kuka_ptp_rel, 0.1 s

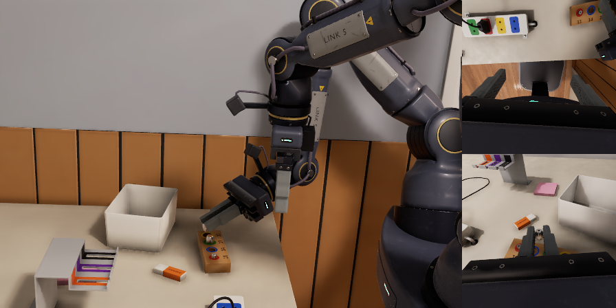R joints -9 50 -18 127 145 59 -2, 510 -94 76, 76 50 -41, 55 -84 -1, 13. L joints -36 22 -4 107 -17 64 42, 373 54 216, 0 0 -100, 0 -100 0, 110. Torso joints 528. Camera 387 1010 604, 7 -94 -33, -99 -10 5

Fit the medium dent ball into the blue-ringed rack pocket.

R: PTP_REL {A1 0.36, A2 2.84, A3 0.92, A4 0.58, A5 2.50, A6 4.49, A7 -1.89}
R: GRIP(10.5)
